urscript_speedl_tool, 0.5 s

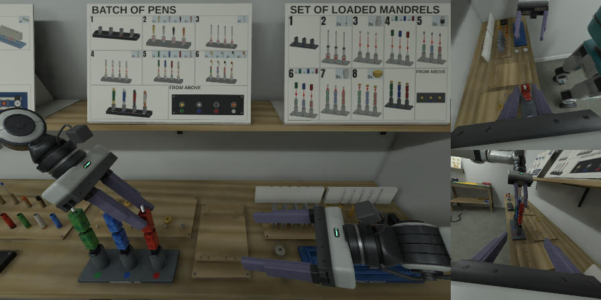R 60 368 259, -89 34 29, 31 0 95, 100. L -179 346 299, 61 79 -1, -1 0 -100, 33. Base. Head 4 31. Camera 1368, 0 52 86, 100 0 0

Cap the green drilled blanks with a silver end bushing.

speedl(in_tool([0.000, 0.000, 0.000, 0.00, 0.00, 0.00]), a=5) # right
rq_move(56) # right
speedl(in_tool([0.047, 0.000, -0.061, 0.01, 0.00, -0.01]), a=5) # left
rq_move(189) # left
set_base([0.000, 0.000, 0.000])
set_head([0.00, 0.00])
